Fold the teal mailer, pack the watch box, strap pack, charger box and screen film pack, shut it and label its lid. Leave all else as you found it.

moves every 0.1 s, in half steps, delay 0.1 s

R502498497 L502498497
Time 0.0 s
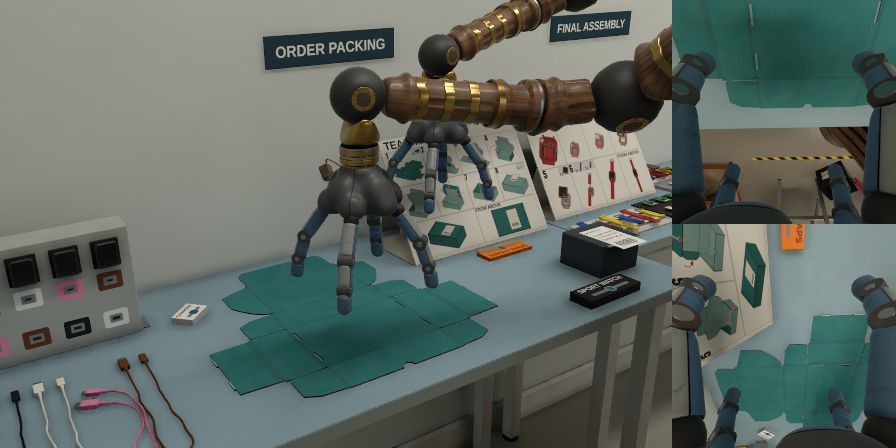C520 R551603582500600500475500403195t500390679i609500679m500609679r391500679e635502635 L509607485500600500525500597195t500610679i610500679m500390679r390500679e612543499

Ri503500499r497500499
Ri513500494r487500494
Ri523500489r477500489
Ri526500486r474500486
Ri522500486r478500486
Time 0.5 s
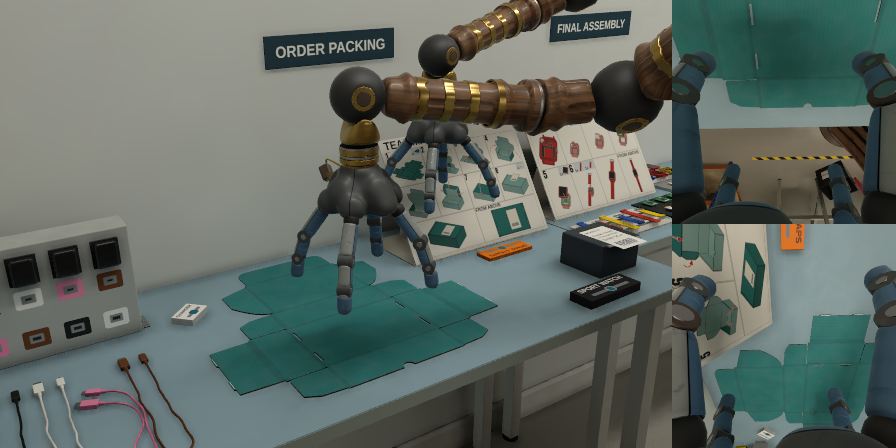C520 R551603582500600500475500403195t500390679i626500672m500609679r374500672e635502635 L509607485500600500525500597195t500610679i610500679m500390679r390500679e612543499

Ri515500488r485500488
Ri509500492r491500492
hold
R501498498
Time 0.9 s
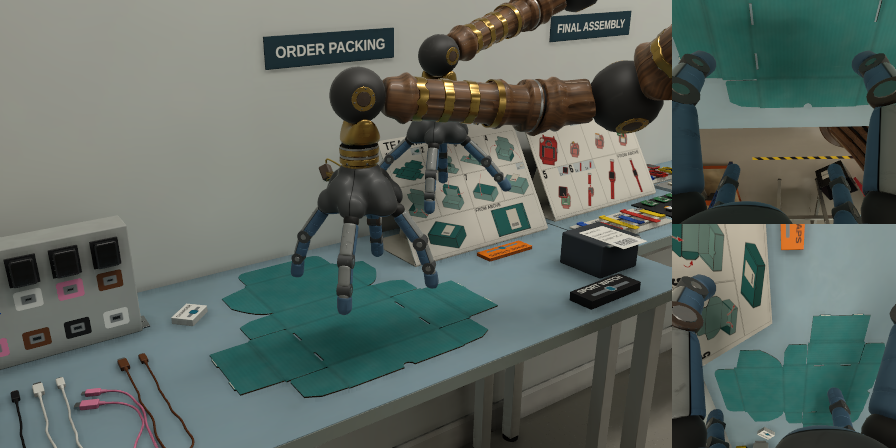C520 R551603582500600500475500403195t500390679i644500658m500609679r356500658e635502635 L509607485500600500525500597195t500610679i610500679m500390679r390500679e612543499

Li503500499r497500499
Li513500495r487500495
Li523500489r477500489
Li529500483r471500483
Li523500484r477500484
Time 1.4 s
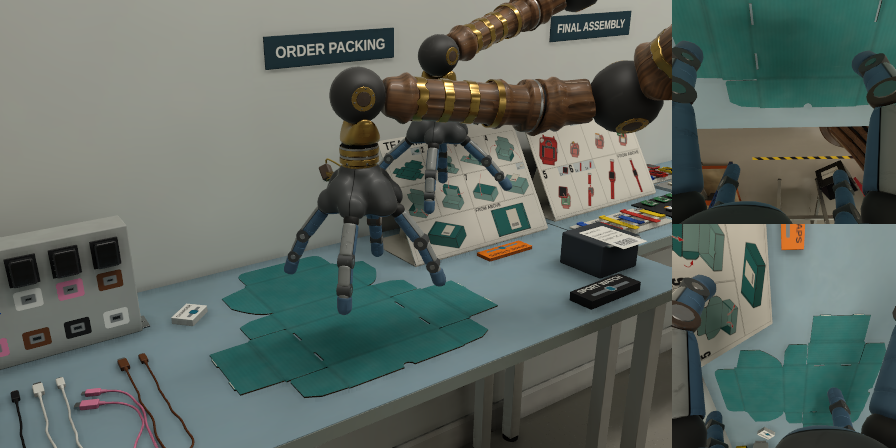C520 R551603582500600500475500403195t500390679i645500657m500609679r355500657e635502635 L509607485500600500525500597195t500610679i631500669m500390679r369500669e612543499

Li514500489r486500489
Li507500494r493500494
hold
Rt500501500 Lt500499500m500501500
R496496479t500506500m500494500 L501494498t500494500m500506500
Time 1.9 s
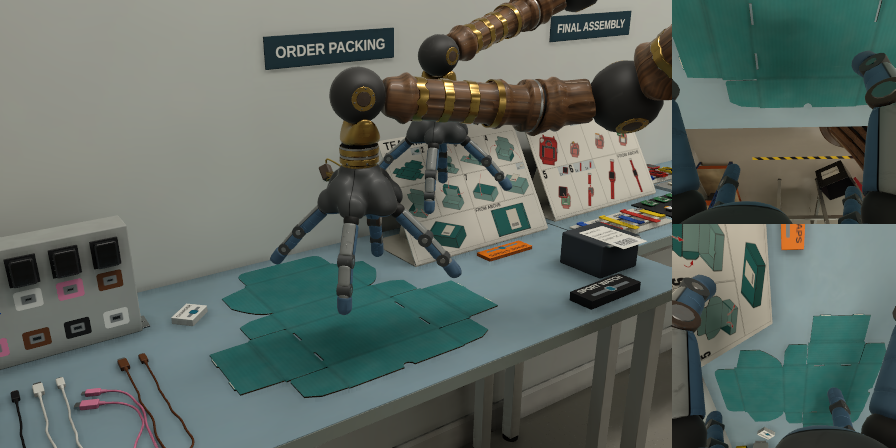C520 R551603582500600500475500403195t500390679i645500657m500609679r355500657e635502635 L509607485500600500525500597195t500610679i645500658m500390679r355500658e612543499

R486492451t500512500m500489500 L501488498t500489500m500512500
R477490426501500498500t500512500m500489500 L502482497t500489500m500512500
R472490414t500509500m500489500 L502482497t500491500m500511500
R472490414499500497500t500506500m500489500e434506466 L501482498t500494500m500511500
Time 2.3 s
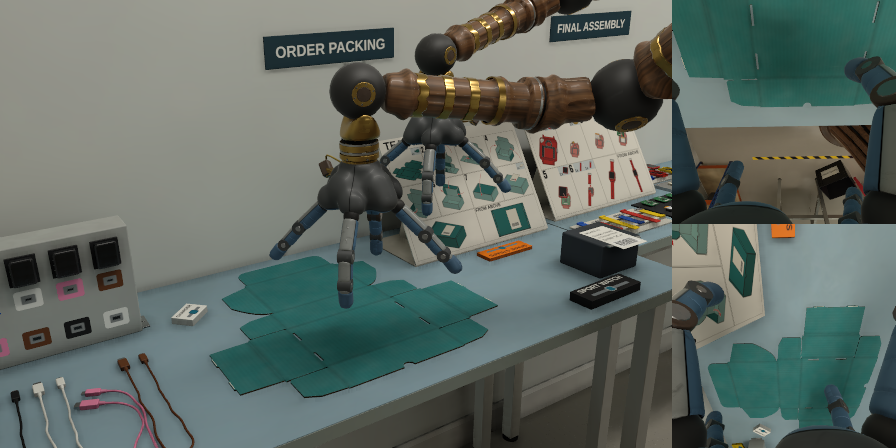C520 R548602574501600500475500403178t500401679i645500657m500599679r355500657e629504632 L509605485500600500525500597178t500599679i646500658m500401679r354500658e612542499

R475490417t500504500m500489500 L501482498t500495500m500511500
R477490426t500505500m500489500 L503480499t500495500m500511500
R479490431t500507500m500489500 L503480499t500493500m500511500
R486492451500500500500t500508500m500489500 L503486499t500492500m500511500
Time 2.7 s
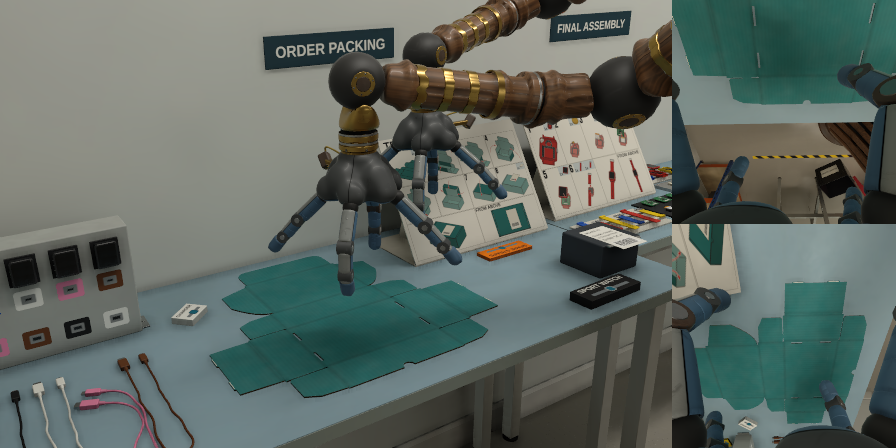C520 R541600554502600500475500403156t500410679i645500657m500585679r355500657e613506622 L509601485500600500525500597155t500591679i646500658m500416679r354500658e612541500

R496496477t500508500m500489500 L502494497t500492500m500511500
Rt500508500m500489500 Lt500492500m500512500
Rt500508500m500489500 Lt500492500m500512500
Rt500508500m500488500 Lt500492500m500512500
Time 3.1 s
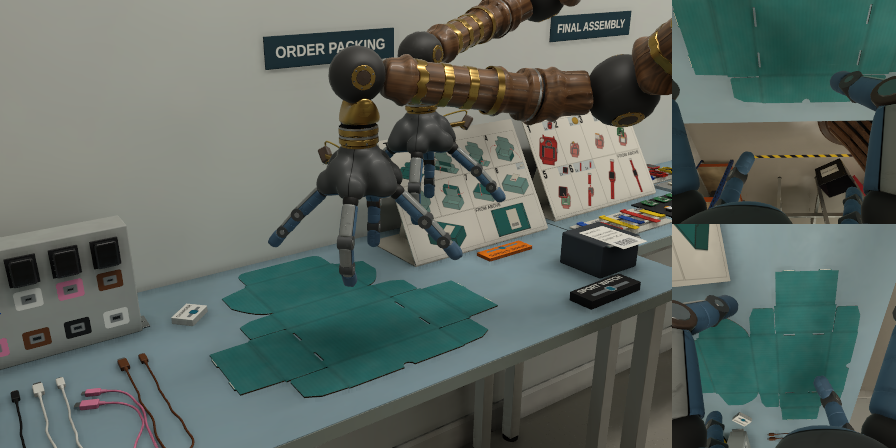C520 R540600550502600500475500403132t500420679i645500657m500572679r355500657e611506621 L509600485500600500525500597132t500581679i646500658m500429679r354500658e612541501

Rt500508500m500488500 Lt500492500m500512500
R500498496t500508500m500488500 Lt500492500m500512500
R501496494t500510500m500487500 L503498495t500490500m500512500
Rt500511500m500487500 Lt500489500m500513500
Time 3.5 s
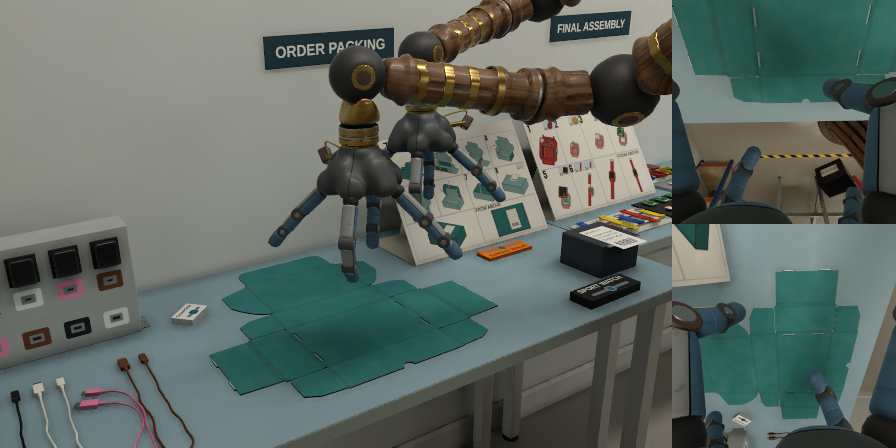C520 R540600550502600500475500403112t500429679i645500657m500560679r355500657e611506621 L509600485500600500525500597111t500572679i646500658m500441679r354500658e612541501

Rt500512500m500487496 Lt500488500m500513495
Rt500512499m500487490 L502498497t500488500m500513490
Rt500513500m500488488 Lt500487500m500511488
Rt500513498m500488487 Lt500487498m500512488
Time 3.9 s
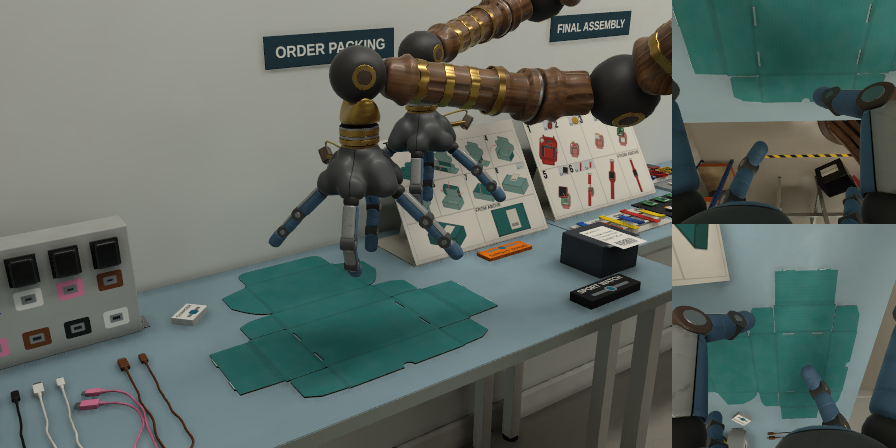C520 R540599550502600500475500403081t500443679i645500657m500543675r355500657e611506621 L509600485500600500525500597080t500558679i646500658m500458675r354500658e612541500

R502494497t500512494m500495493e495492497 L501494498t500487492m500504493
R502480497t500512489m500496496e495478497 L501480498t500488488m500504496e493478501
R502464497t500510488m500497499e497466498 L502464497t500490488m500503499e495464502
R502456497t500511490e498462499 L502456497t500489491m500501499e493458501
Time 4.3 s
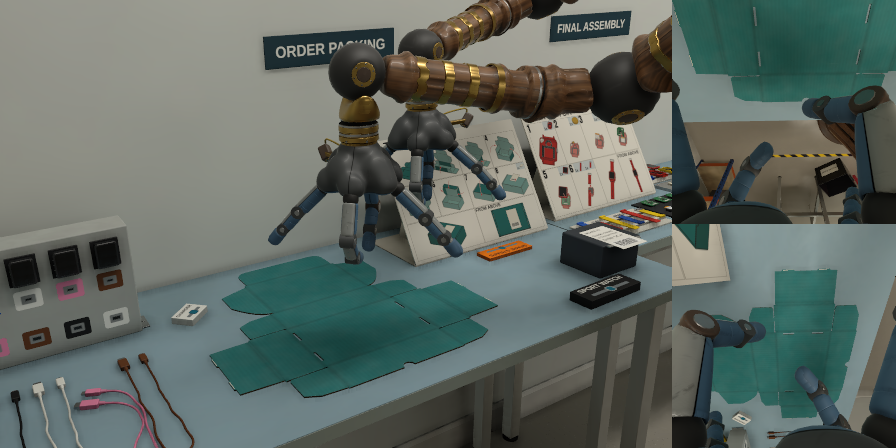C520 R540597550502600500475500403052t500461671i645500657m500533663r355500657e611502621 L509597485500600500525500597052t500539670i646500658m500467663r354500658e612537501

R504456497t500509497i498500502m500491495r502500502e498462499 L504458497t500492498i498500502m500509495r503500502e494458499
R503466499t500497503i501500500m500499500r499500500e497468496 L502468497t500503503i501500500m500501500r500500499e495462497
R501484498t500498500e497484496 L502484497t500502499r499500499
Rt500500497 Lt500500497
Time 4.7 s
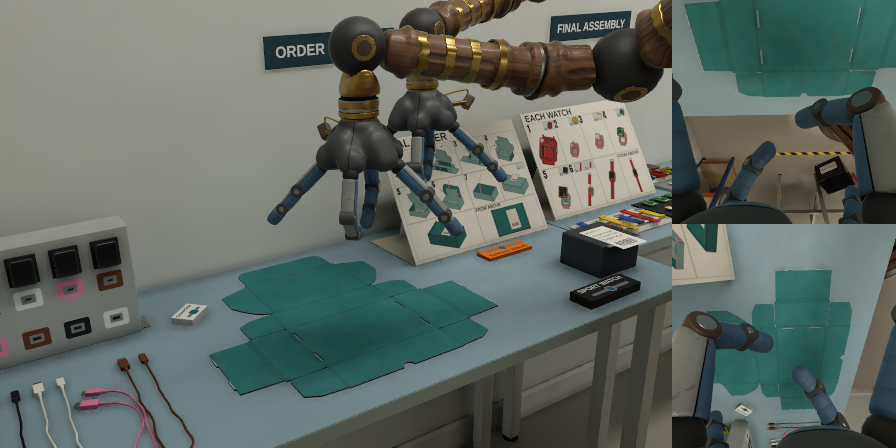C520 R540589550502600500475500403038t500469666i645500658m500527661r355500658e611495621 L509589485500600500525500597039t500532666i645500658m500473660r356500659e612530501

Rt500504496 L501500498t500496496
Rt500504497i498500501m500493497r502500501 Lt500495497i499500501m500508496r502500502
Rt500510493i495500504m500483490r505500504 Lt500490494i496500504m500518489r506500505
Rt500501500i500500499m500501500r500500499 Lt500499501i501500499m500499501r500500501
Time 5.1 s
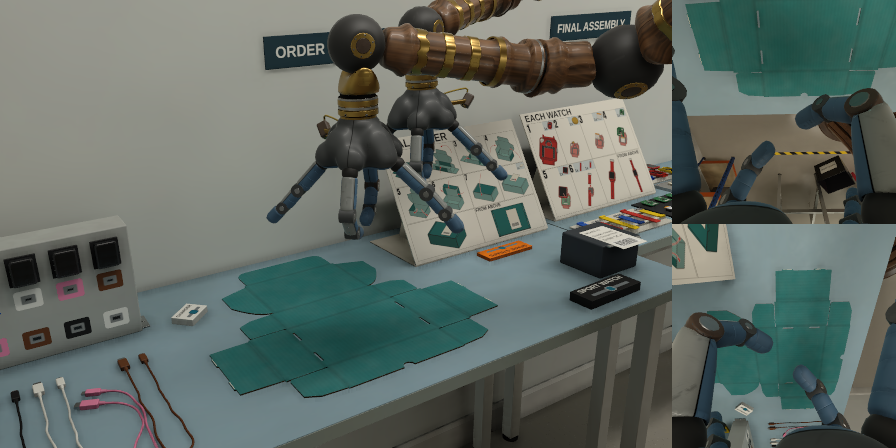C520 R540589550502600500475500403040t500469663i646500658m500529662r354500658e611495621 L509589485500600500525500597040t500531663i645500658m500471662r354500657e612530501

Ri502500498r498500498 Lt500502502m500493504 B501504497
Ri503500498r497500498 B502511491
Li501500499 B503519483
Lr499500499 B505527476
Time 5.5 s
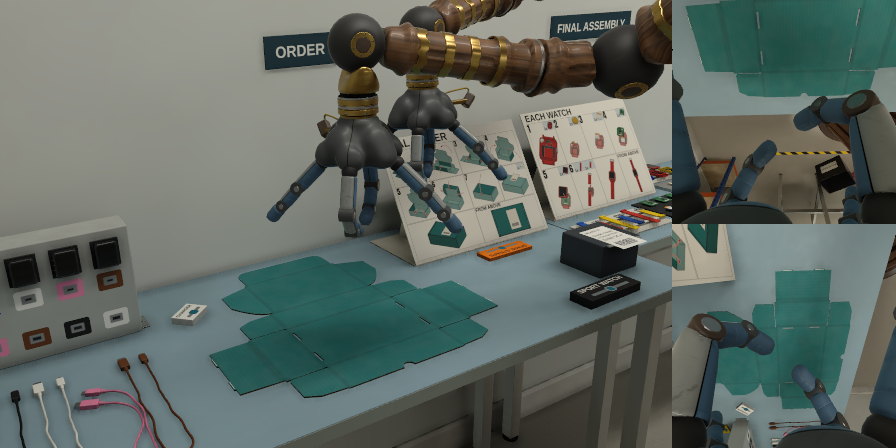C520 R540589550502600499473500404037t500471662i646500657m500528662r354500657e612495620 L509589485500600500526500596038t500529663i646500658m500472662r355500658e611530500

B507535469
B508543463
B509549457
B511554452
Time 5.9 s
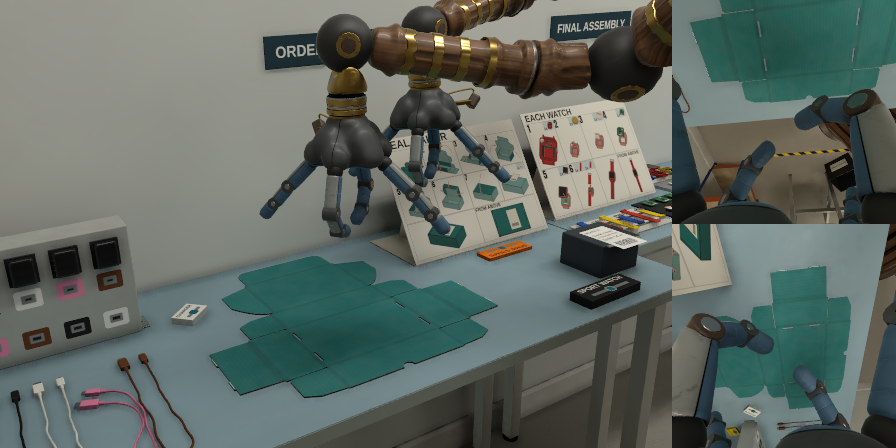C520 R541589548502600499465500406039t500471663i646500657m500529662r354500657e619495611 L504589487500600500535500594040t500530663i646500658m500471663r354500657e608530492

B513558447
B514562444
B514565442
B514568440
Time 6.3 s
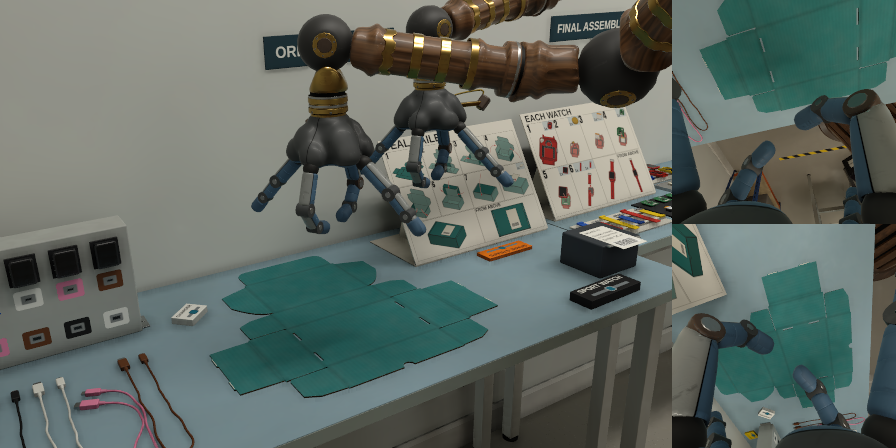C520 R543589546502600499451500413039t500471663i646500658m500529662r354500657e630495596 L497589491500600500549500587040t500530663i646500658m500471663r354500657e600530480

B515569438
B515569438
B515568440
B514566442
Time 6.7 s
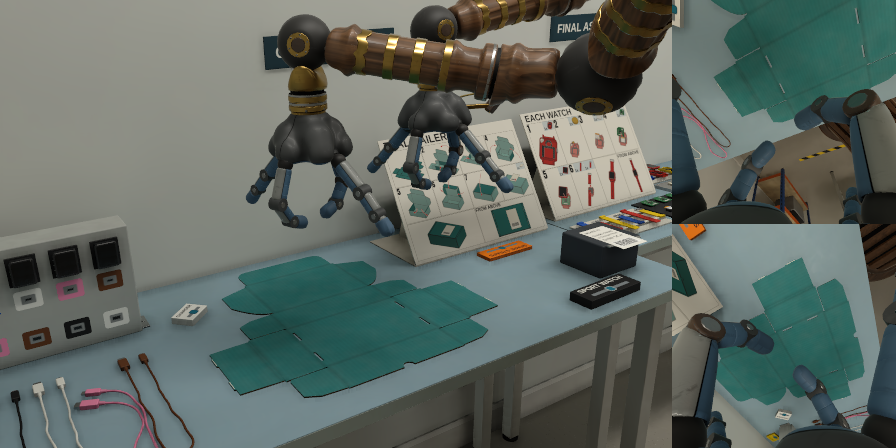C520 R545589542502600499435500424039t500471663i646500658m500529662r354500657e639495576 L489589497500600500565500576040t500530663i646500658m500471663r354500657e588530468

B514562444
B513558447
B511554451
B509549456
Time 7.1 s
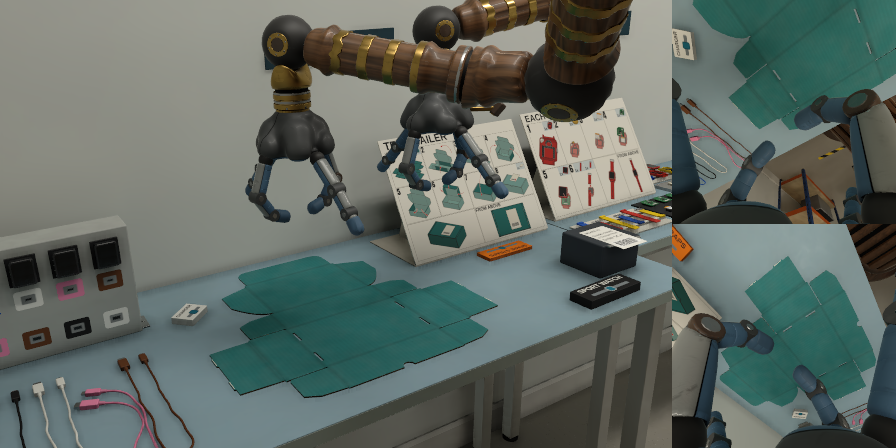C520 R545589539502600498422500437039t500471663i646500658m500529662r354500657e646495552 L482589506500600500578500563040t500530663i646500658m500471663r354500657e573530457

B508543462
B507535469
B505528475
B504520482
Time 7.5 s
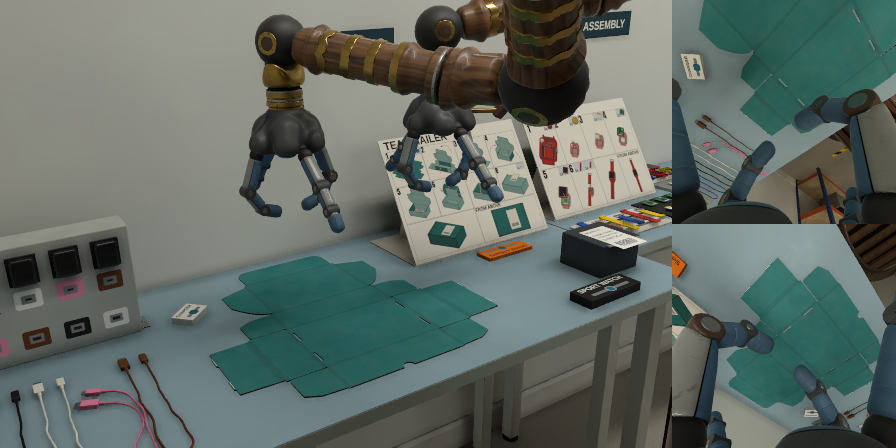C520 R546589537501600498416500445039t500471663i646500658m500529662r354500657e647495543 L479589510500600500584500555040t500530663i646500658m500471663r354500657e567530453

B502512489
hold
hold
hold
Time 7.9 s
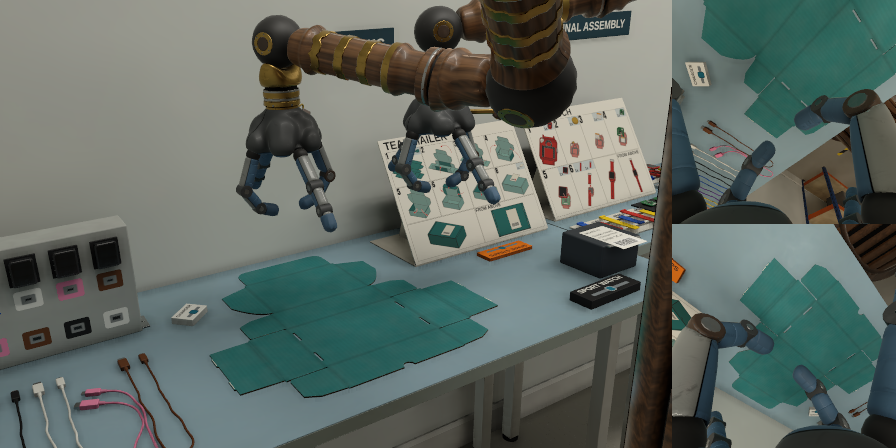C520 R546589537501600498414500448039t500471663i646500658m500529662r354500657e647495538 L478589512500600500586500552040t500530663i646500658m500471663r354500657e563530452

hold
hold
hold
hold
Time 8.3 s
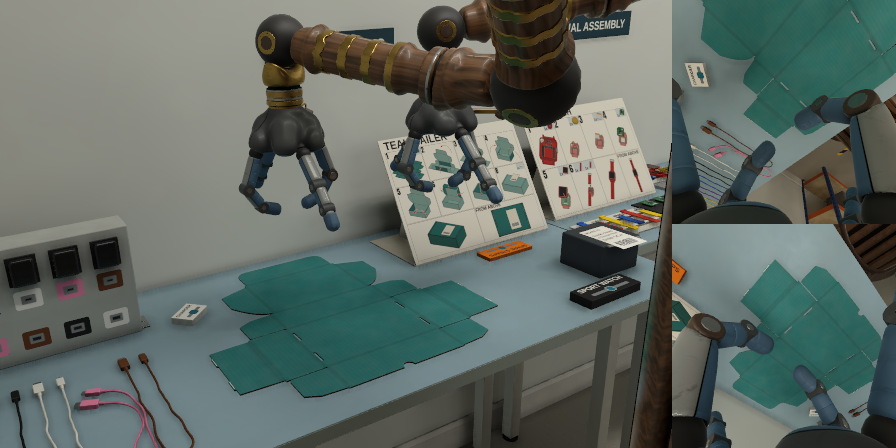C520 R546589537501600498414500448039t500471663i646500658m500529662r354500657e647495538 L479589512500600500586500552040t500530663i646500658m500471663r354500657e564530452

hold
hold
hold
hold
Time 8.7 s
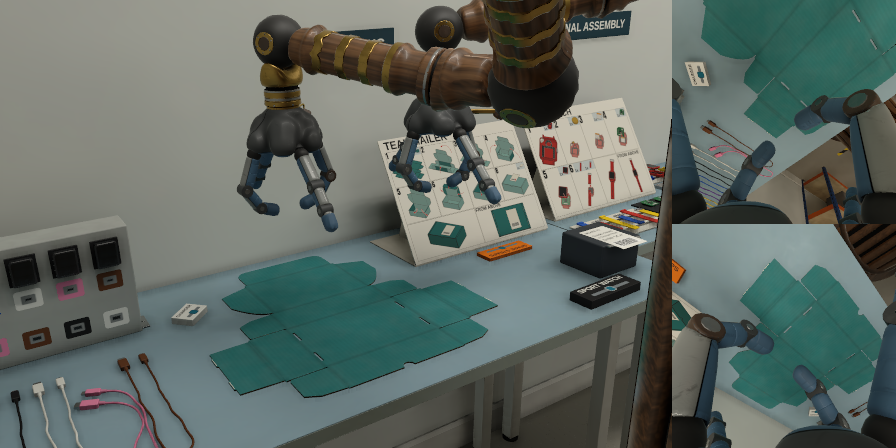C520 R546589537501600498414500448039t500471663i646500658m500529662r354500657e647495538 L479589512500600500586500552040t500530663i646500658m500471663r354500657e563530452

hold
L497498498503502499500
L496498500503504499500
L496500503503506499500
